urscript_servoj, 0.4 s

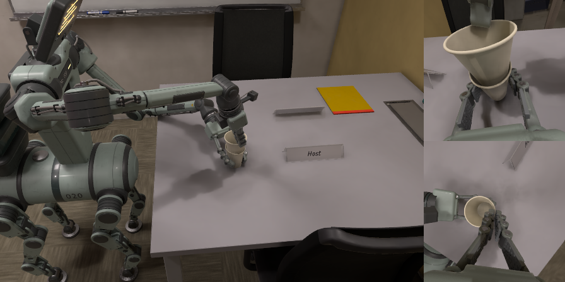R joints -56 139 49 85 -58 58 11, 670 -216 137, 26 23 -94, 35 -93 -13, 2. L joints 36 -4 -29 79 -129 56 -37, 667 -192 30, 39 -83 -40, -91 -42 0, 47. Torso joints 279. Camera 508 -999 802, 7 76 -64, 100 -9 0
servoj([-0.9738, 2.4301, 0.8634, 1.4750, -1.0188, 1.0054, 0.1842]) # right
rq_move(250) # right
servoj([0.6305, -0.0778, -0.5095, 1.3809, -2.2497, 0.9799, -0.6436]) # left
rq_move(151) # left
set_torso([0.279])

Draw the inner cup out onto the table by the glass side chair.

servoj([-0.9698, 2.4301, 0.8647, 1.4734, -1.0175, 1.0104, 0.1822]) # right
rq_move(255) # right
servoj([0.6278, -0.0761, -0.5090, 1.3790, -2.2476, 0.9781, -0.6486]) # left
rq_move(119) # left
